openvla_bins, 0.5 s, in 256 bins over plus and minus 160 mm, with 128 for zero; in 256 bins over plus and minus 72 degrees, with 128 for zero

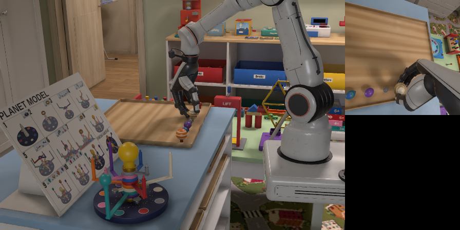R 77 -16 1680, 37 92 -12, -54 32 78, 26, tips 21 41 176, 34 88 178, 9 89 177, -14 57 88, -30 57 79. Base. Camera 590, -2 -94 -33

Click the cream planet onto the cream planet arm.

119 119 70 128 120 126 21 128 130 128 128 127 128 127 127 127 127 129 123 127 129 124 128 128 128
